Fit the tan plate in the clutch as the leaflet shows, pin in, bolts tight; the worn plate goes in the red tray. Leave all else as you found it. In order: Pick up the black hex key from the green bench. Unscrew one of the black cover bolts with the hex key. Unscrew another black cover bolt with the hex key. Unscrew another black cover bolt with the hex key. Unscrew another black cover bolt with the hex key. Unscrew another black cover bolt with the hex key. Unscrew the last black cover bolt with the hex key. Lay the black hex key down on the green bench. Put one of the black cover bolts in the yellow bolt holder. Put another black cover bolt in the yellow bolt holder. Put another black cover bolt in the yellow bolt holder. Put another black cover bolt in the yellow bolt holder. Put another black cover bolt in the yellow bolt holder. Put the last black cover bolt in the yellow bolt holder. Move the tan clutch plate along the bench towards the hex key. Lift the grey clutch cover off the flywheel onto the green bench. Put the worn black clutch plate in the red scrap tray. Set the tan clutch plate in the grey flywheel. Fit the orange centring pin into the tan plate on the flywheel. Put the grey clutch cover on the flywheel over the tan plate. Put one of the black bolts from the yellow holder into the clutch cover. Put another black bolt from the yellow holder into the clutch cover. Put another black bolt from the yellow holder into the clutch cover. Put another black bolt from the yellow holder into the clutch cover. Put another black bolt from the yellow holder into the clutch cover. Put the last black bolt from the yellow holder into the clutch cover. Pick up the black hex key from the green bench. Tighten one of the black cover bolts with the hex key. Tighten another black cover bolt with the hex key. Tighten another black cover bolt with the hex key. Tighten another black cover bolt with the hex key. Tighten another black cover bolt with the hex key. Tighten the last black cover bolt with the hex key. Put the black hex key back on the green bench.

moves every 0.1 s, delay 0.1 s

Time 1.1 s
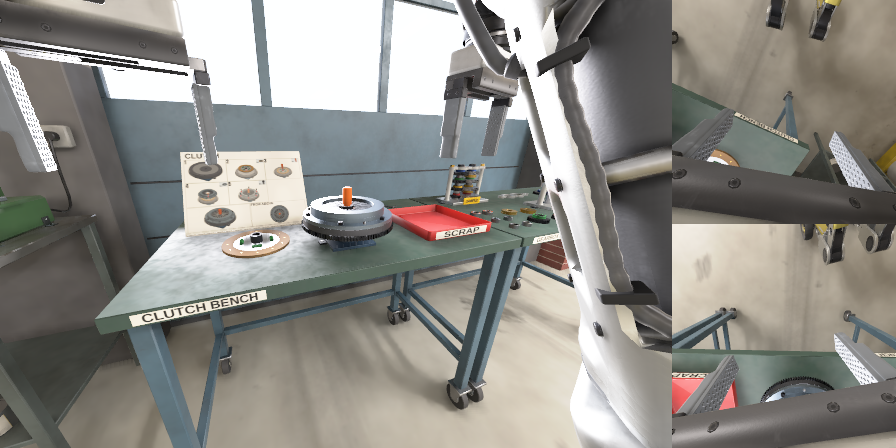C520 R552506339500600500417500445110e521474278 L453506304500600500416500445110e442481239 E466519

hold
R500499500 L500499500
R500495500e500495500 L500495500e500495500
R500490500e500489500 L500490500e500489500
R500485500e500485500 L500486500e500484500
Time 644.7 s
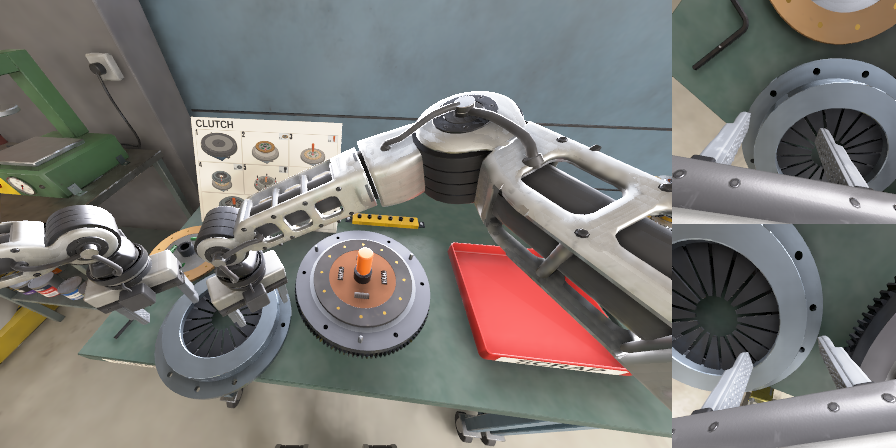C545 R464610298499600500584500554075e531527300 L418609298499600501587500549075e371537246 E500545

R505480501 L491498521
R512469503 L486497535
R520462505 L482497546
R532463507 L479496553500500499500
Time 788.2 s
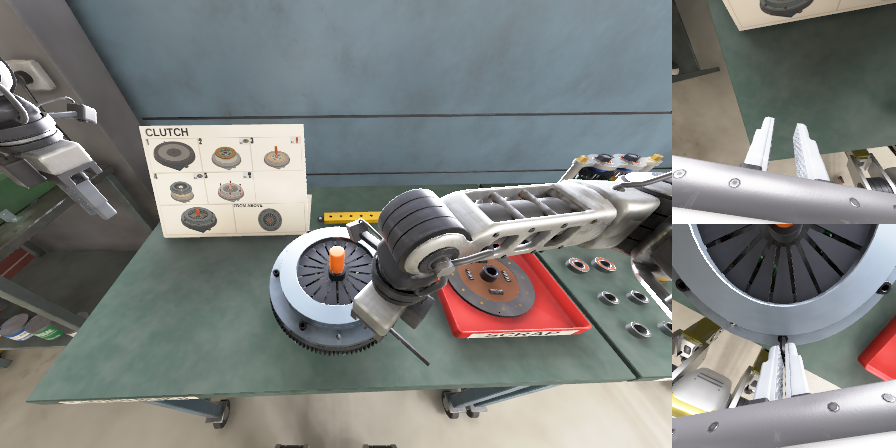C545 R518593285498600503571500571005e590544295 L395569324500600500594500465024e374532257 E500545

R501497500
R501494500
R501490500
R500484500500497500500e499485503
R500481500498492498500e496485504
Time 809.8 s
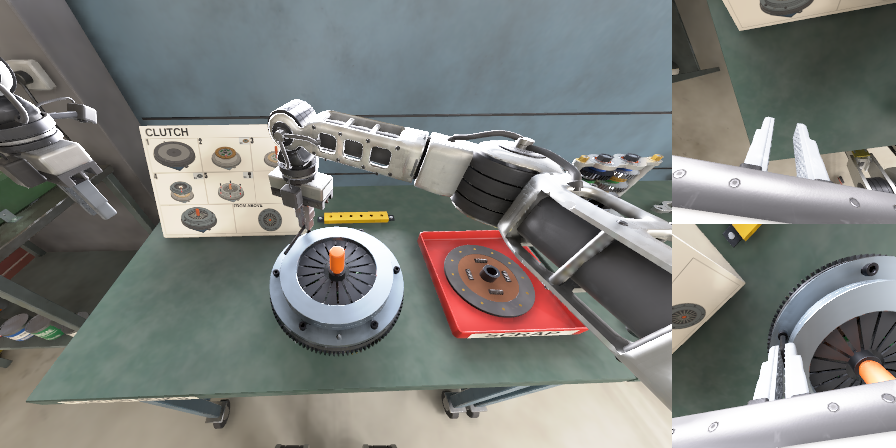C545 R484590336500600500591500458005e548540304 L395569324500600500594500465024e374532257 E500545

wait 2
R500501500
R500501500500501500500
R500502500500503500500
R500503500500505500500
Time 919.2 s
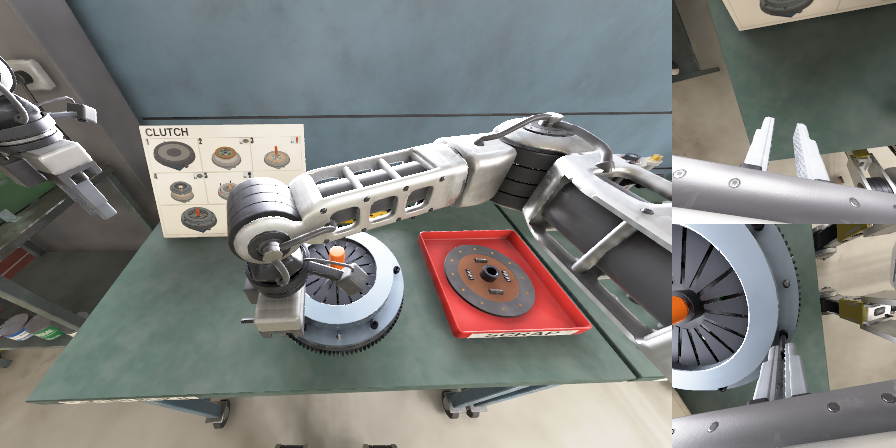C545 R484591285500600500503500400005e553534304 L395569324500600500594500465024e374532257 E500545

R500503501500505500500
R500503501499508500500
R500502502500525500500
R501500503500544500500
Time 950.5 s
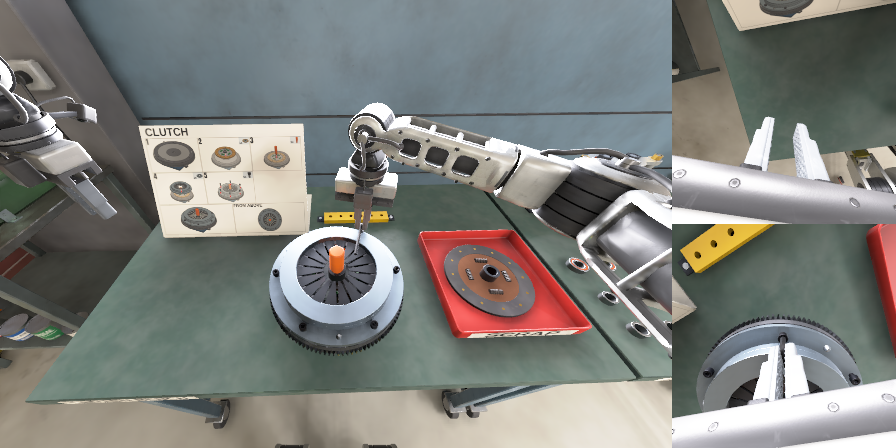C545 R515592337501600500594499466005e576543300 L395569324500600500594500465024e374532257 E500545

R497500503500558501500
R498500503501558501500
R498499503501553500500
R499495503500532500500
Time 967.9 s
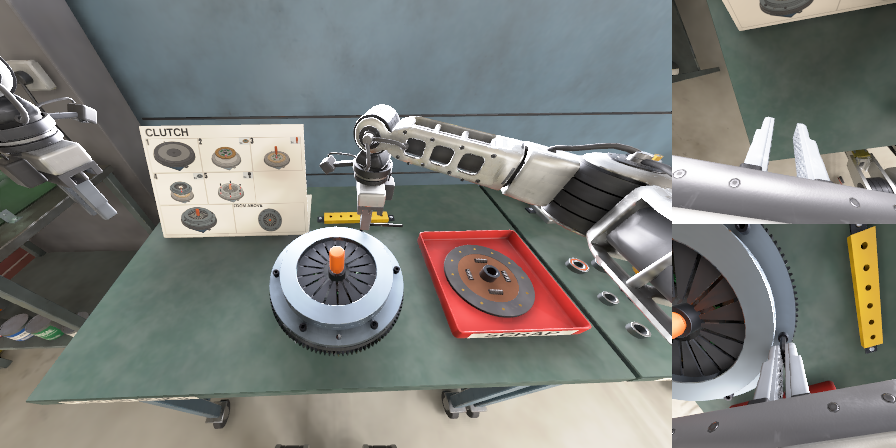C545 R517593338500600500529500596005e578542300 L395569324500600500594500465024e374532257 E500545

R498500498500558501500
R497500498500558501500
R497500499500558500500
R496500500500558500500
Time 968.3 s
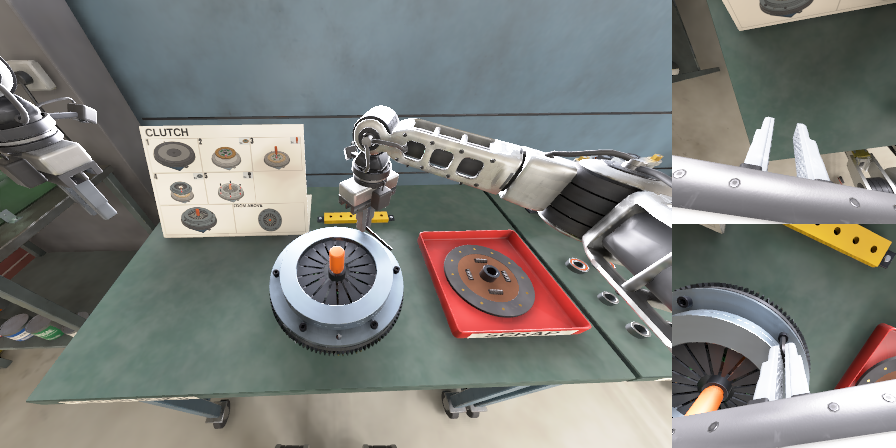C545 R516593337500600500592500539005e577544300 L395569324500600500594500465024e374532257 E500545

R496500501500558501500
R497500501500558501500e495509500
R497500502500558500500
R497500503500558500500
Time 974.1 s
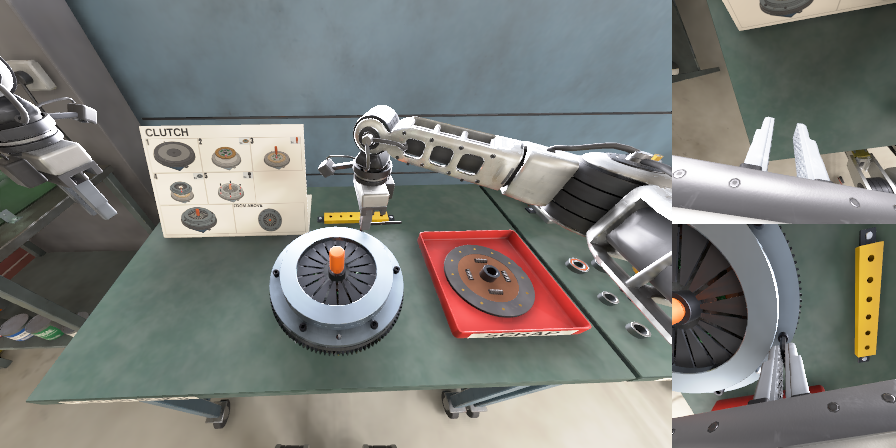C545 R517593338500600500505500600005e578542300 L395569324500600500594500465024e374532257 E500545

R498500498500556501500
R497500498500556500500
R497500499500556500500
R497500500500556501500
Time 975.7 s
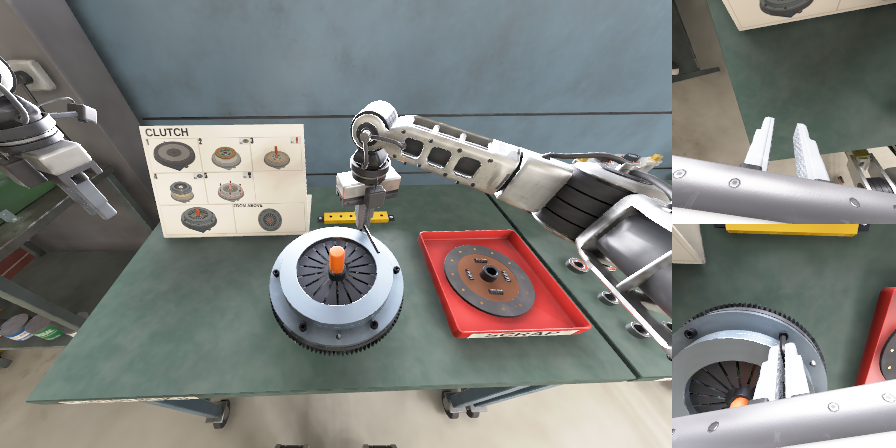C545 R516591337500600500593500537005e577544300 L395569324500600500594500465024e374532257 E500545

R502500502500444500500
R501500502500444500500
R501501503500444500500
R501500503500444500500
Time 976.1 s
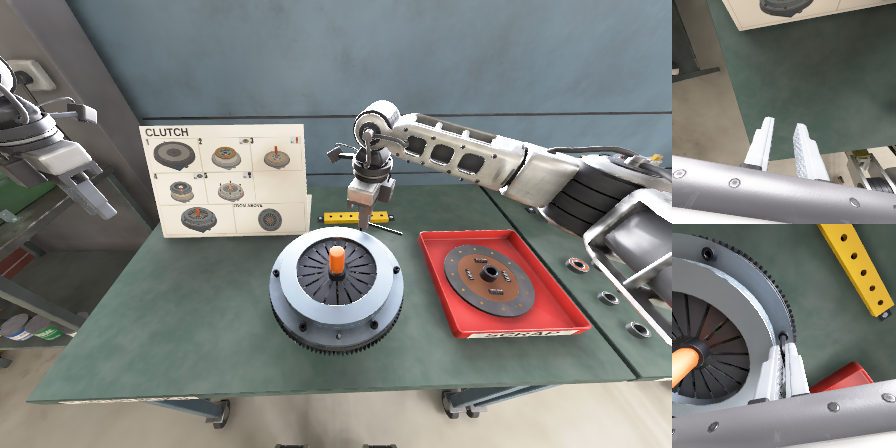C545 R517591338500600500534500594005e578542300 L395569324500600500594500465024e374532257 E500545

R500500502500444500500
R499500502500444500500
R498501503500443500500
R498500503500443500500
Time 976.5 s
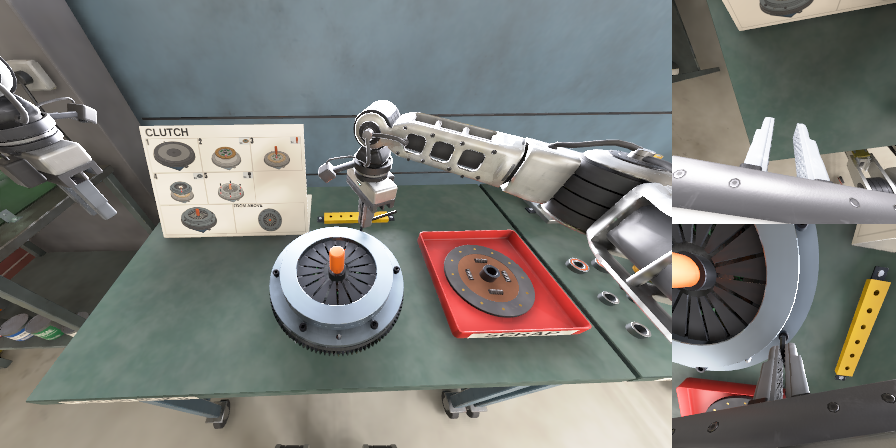C545 R517591339500600500452500588005e577541300 L395569324500600500594500465024e374532257 E500545

R498500502500444500500
R498500501500444500500
R497501500500444500500
R497501500501444500500
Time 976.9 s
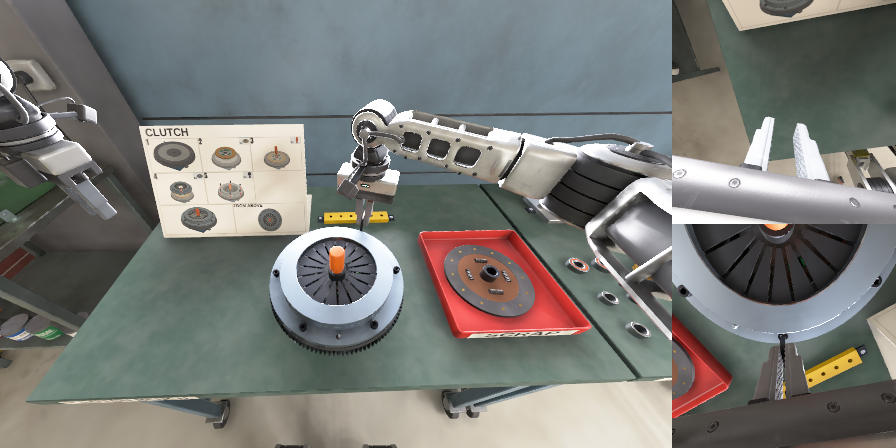C545 R516592340500600499401500511005e576539301 L395569324500600500594500465024e374532257 E500545

R497500500501443500500
R497500499500444500500
R498500499500461500500
R500500500500484500500
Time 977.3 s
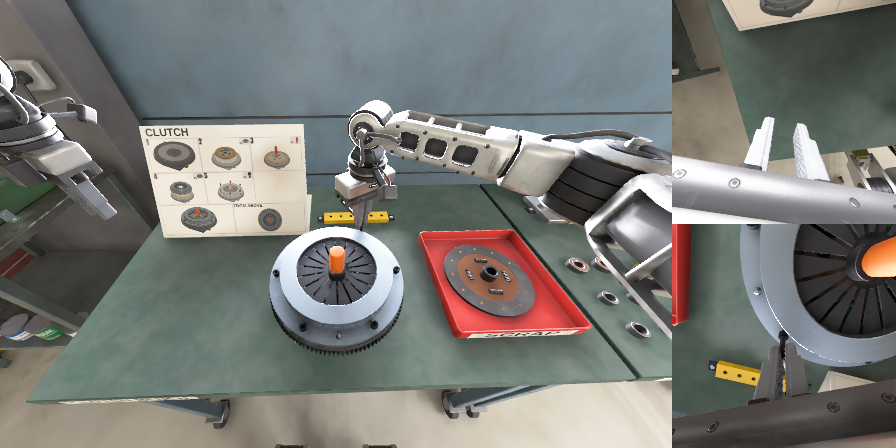C545 R514592340500600500424500435005e575538301 L395569324500600500594500465024e374532257 E500545

R500500500500496500500
R500500500
hold
hold
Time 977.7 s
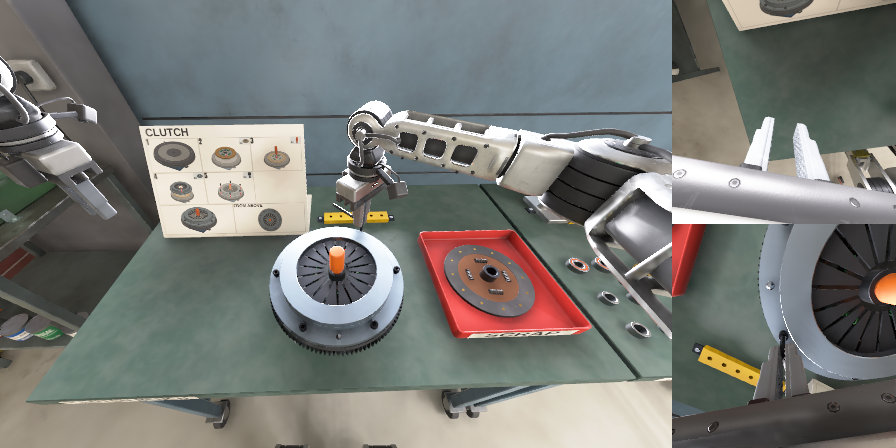C545 R514592340500600500429500429005e575538301 L395569324500600500594500465024e374532257 E500545

R500501500500502500500
R500502500500504500500
R500503500500505500500
R500503500500506500500
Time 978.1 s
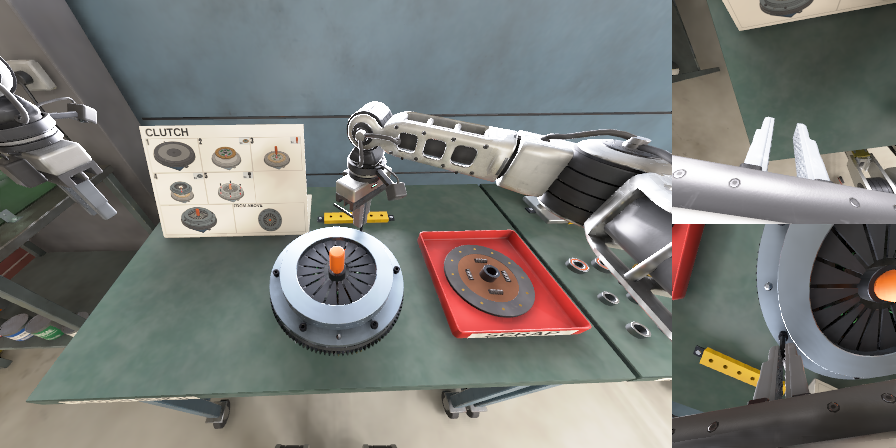C545 R514593340500600500426500433005e575538301 L395569324500600500594500465024e374532257 E500545

R501502501500518500500
R502501501500534500500
R502500501500543500500
R503500501500546500500
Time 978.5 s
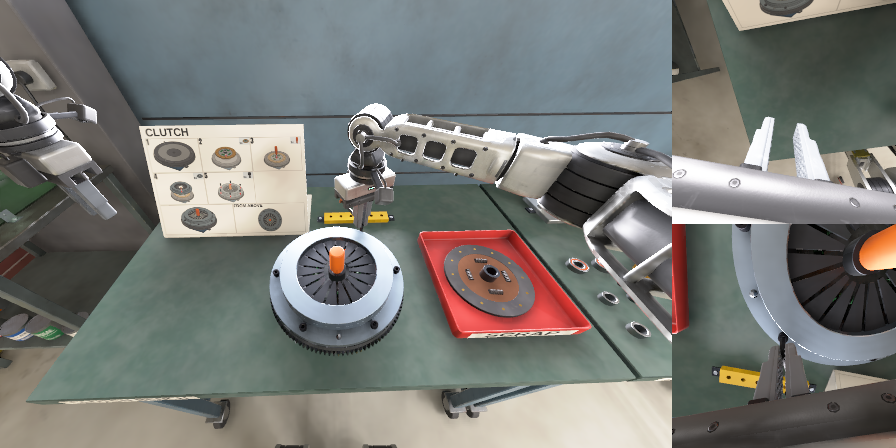C545 R515593340500600500404500471005e575539301 L395569324500600500594500465024e374532257 E500545

R503500500500546500500
R502500500500546500500
R502501499500546500500
R502501499500546500500
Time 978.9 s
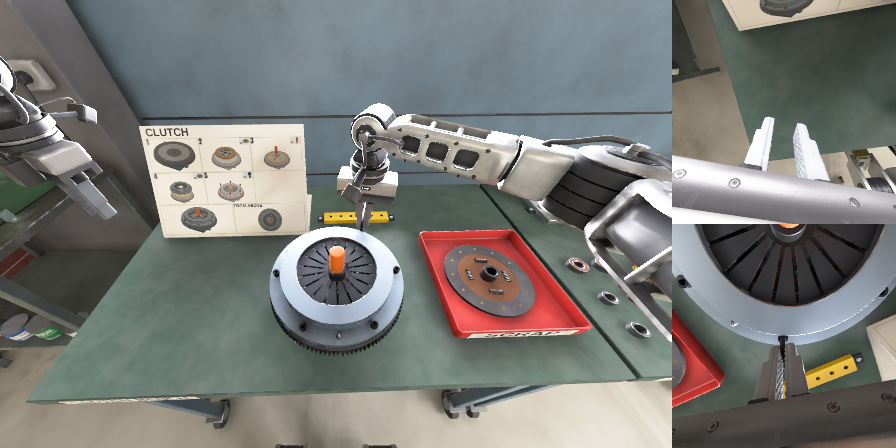C545 R516593340500600500408500539005e576540301 L395569324500600500594500465024e374532257 E500545

R501500499500540500500
R501500499500533500500
R501500499500529500500
R500500499500527500500
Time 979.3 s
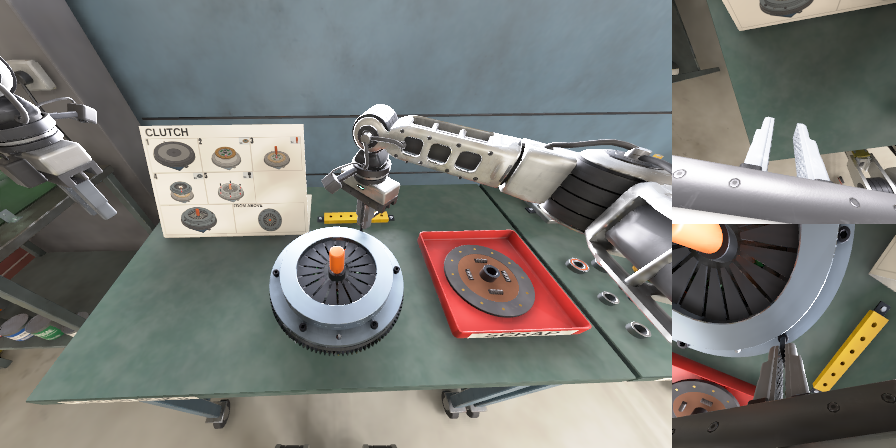C545 R517593339500600500441500581005e577541301 L395569324500600500594500465024e374532257 E500545

R500500499500527500500
R500500499500527500500
R500500498500527501500
R500500498500527501500
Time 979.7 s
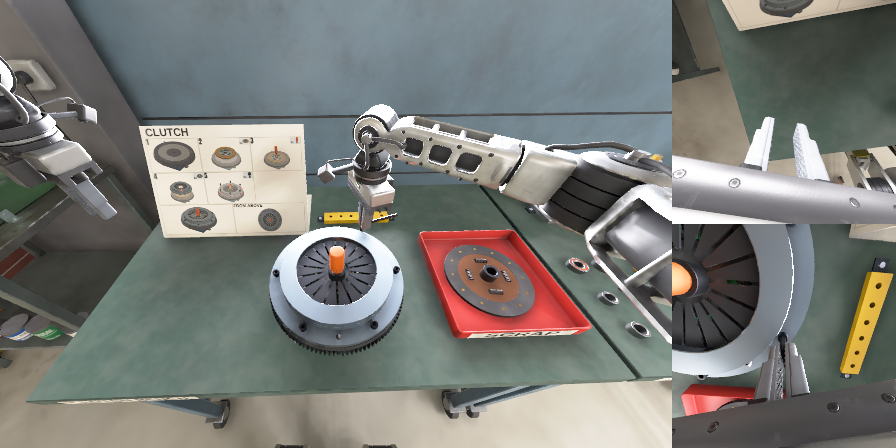C545 R517593339500600500477500597005e577542300 L395569324500600500594500465024e374532257 E500545

R500500500500500500500
hold
hold
hold
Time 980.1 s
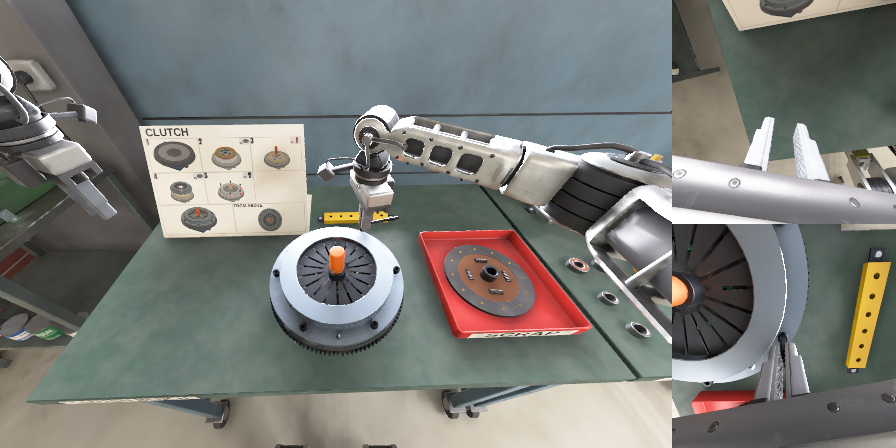C545 R517593339500600500477500597005e577542300 L395569324500600500594500465024e374532257 E500545

hold
R500500500500500500523
R500500500500499500500
R502501501500497500500
R511501504
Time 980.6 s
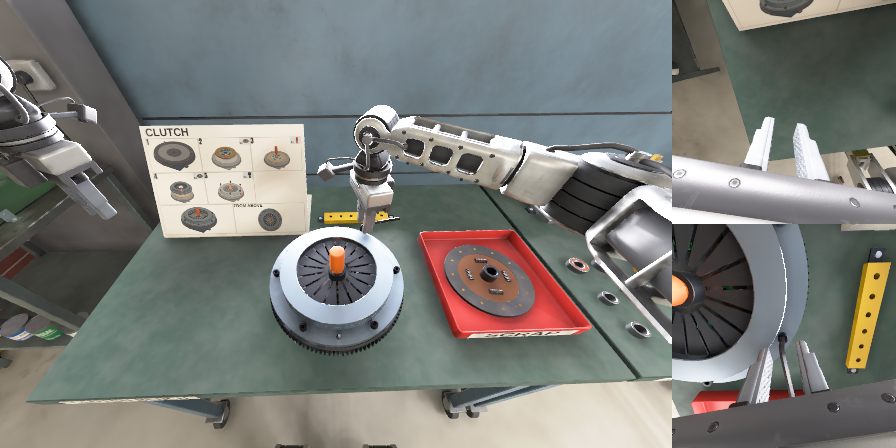C545 R517593339500600500476500597028e578542300 L395569324500600500594500465024e374532257 E500545

R521500506
R528500507
R529500508
R523500506
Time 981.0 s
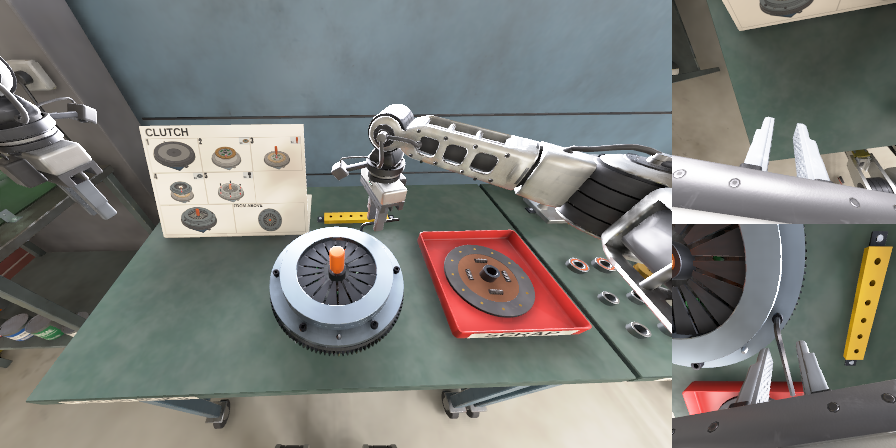C545 R527593342500600500475500597028e585541298 L395569324500600500594500465024e374532257 E500545

R515500504
R507500502
R502500501
hold
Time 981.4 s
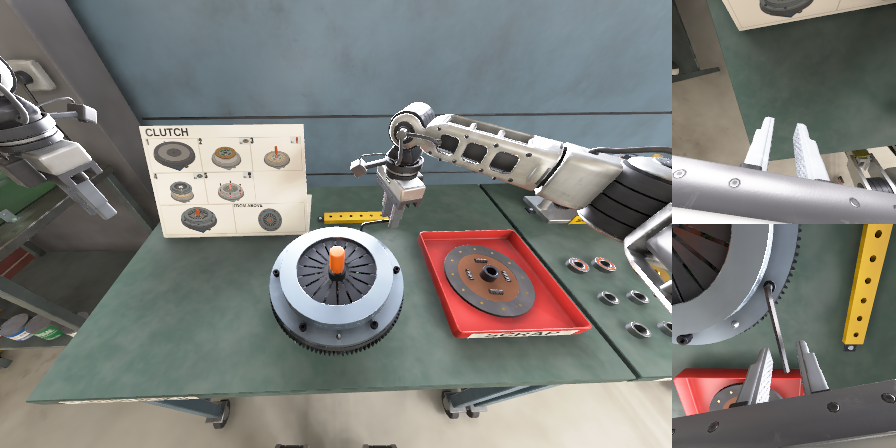C545 R532593343500600500475500597028e587541297 L395569324500600500594500465024e374532257 E500545

hold
R500500500
hold
R500500500500500500472
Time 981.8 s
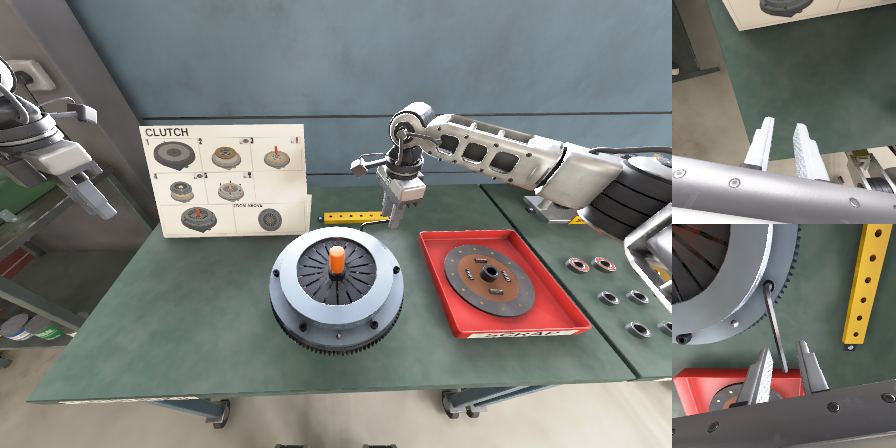C545 R532593343500600500475500597028e587541297 L395569324500600500594500465024e374532257 E500545

hold
hold
hold
R501500494500510500500
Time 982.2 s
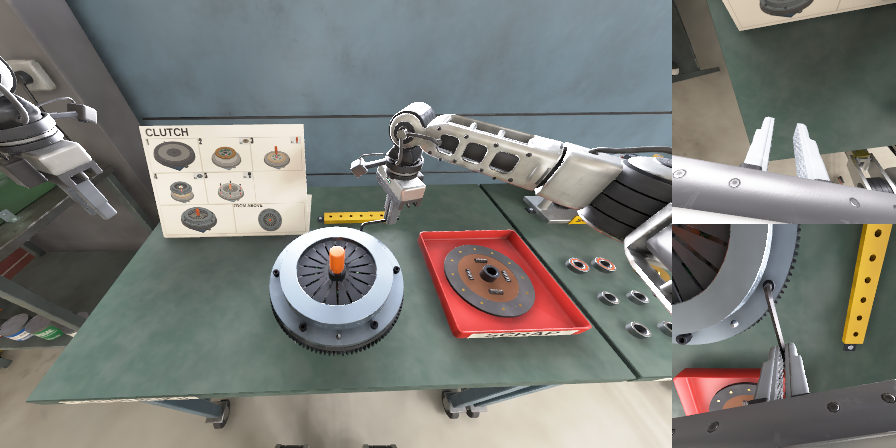C545 R532593343500600500475500597005e587541297 L395569324500600500594500465024e374532257 E500545

R502500484500527500500
R500500477500538500500
R497501474499542500500
R493501473499544501500
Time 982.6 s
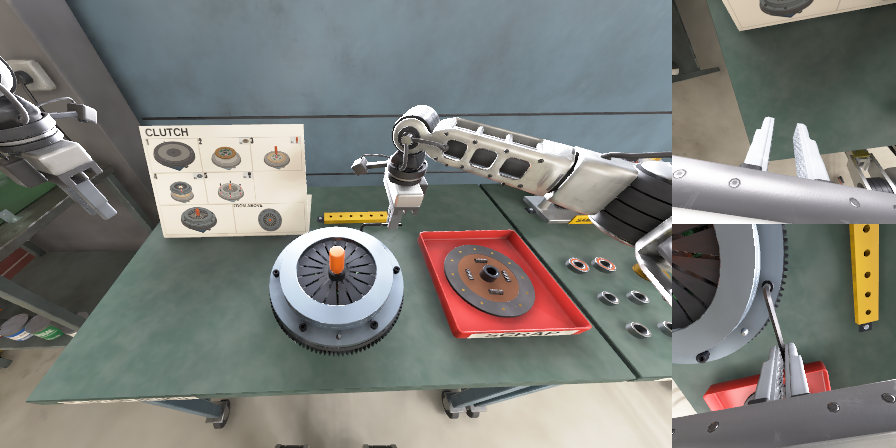C545 R533593336501600501516498599005e591542294 L395569324500600500594500465024e374532257 E500545

R489502474499545501500
R485503476498544501500
R481503478498544501500
R476503480498545502500
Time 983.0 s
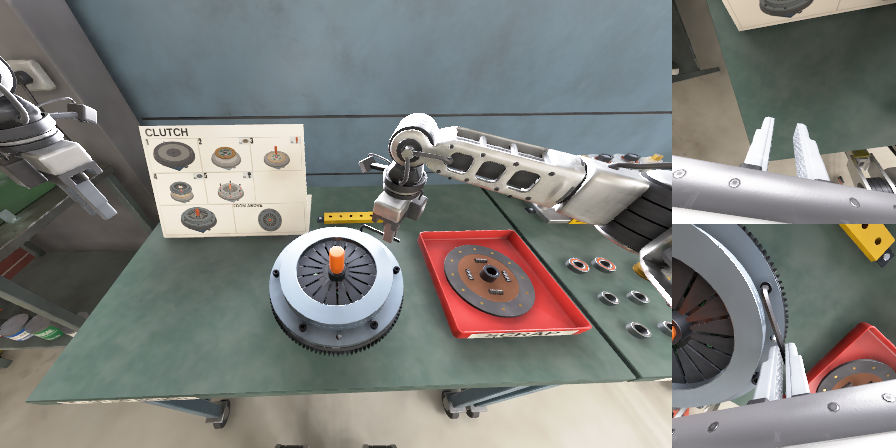C545 R529593328502600502566498575006e591544294 L395569324500600500594500465024e374532257 E500545

R473503483498545502500
R470503487499544502500
R467503491499544503500
R464503496499544504500
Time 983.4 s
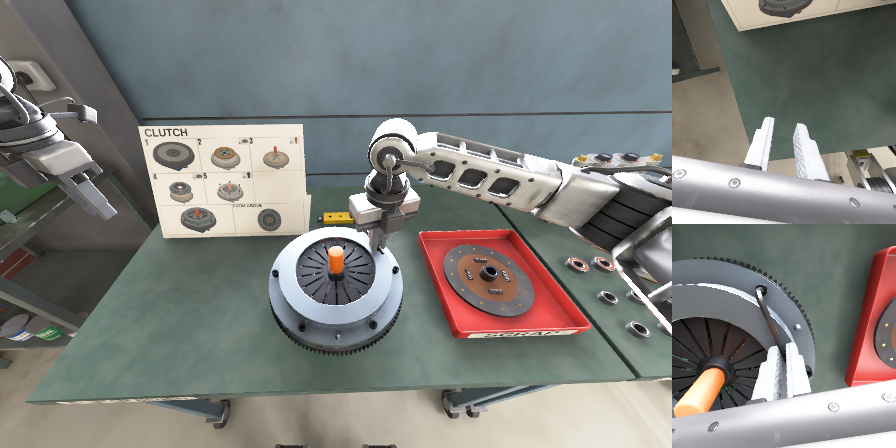C545 R519593322503600501599496512008e583547297 L395569324500600500594500465024e373532257 E500545

R463503502500544504500
R468503504500535504500
R477503504501518504500
hold
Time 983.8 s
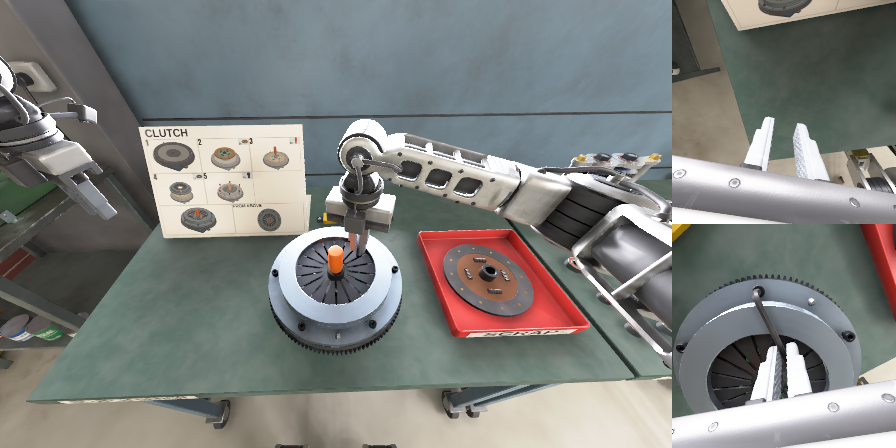C545 R511593323504600498591496460009e575548300 L395569324500600500594500465024e373532257 E500545

hold
hold
R498501501500500500500
hold
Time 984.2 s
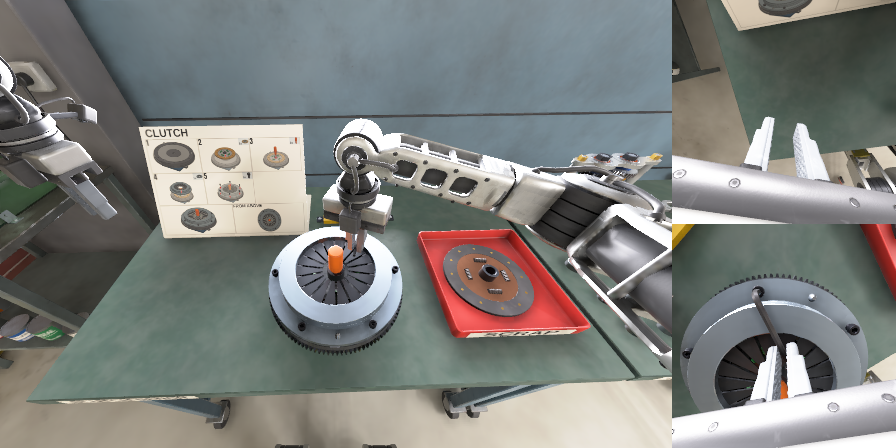C545 R511593322505600499591495460008e575548300 L395569324500600500594500465024e373532257 E500545

hold
R496501501500502501500
R500500500500500500500 L500500501
L500501501
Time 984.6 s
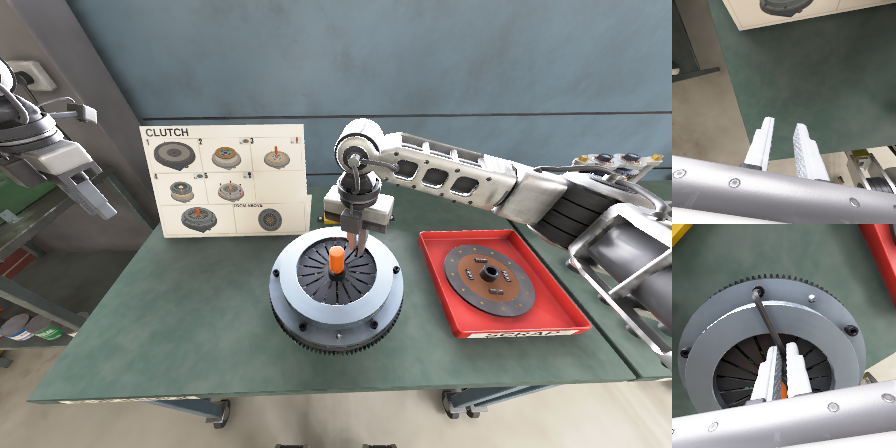C545 R511593322505600498592494460008e576548300 L395569324500600500594500465024e374532257 E500545

hold
hold
R500500500500502500520
hold
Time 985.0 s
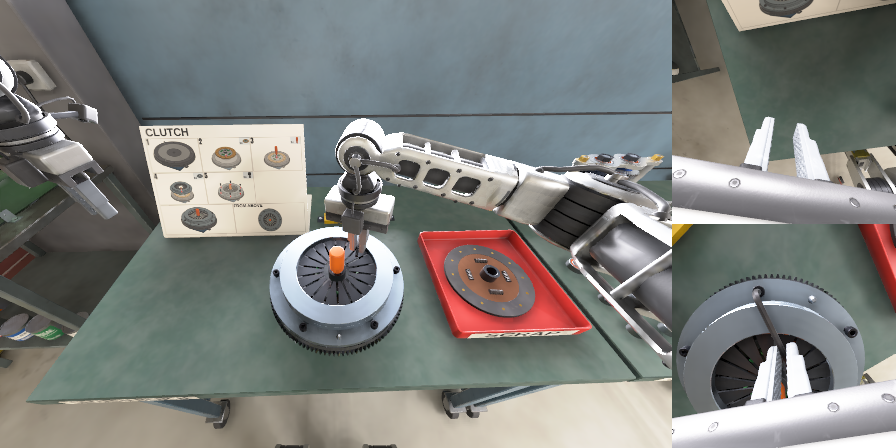C545 R512593322505600499592495462010e576548299 L395569324500600500594500465024e374532257 E500545

hold
hold
hold
hold
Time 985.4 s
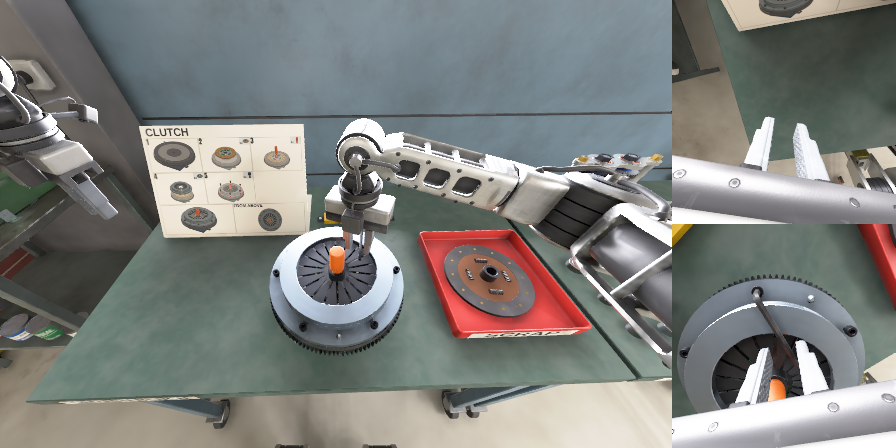C545 R512593322505600499592495460028e576548299 L395569324500600500594500465024e374532257 E500545

R499500500 L499500499
hold
hold
hold
R495502504500489502500
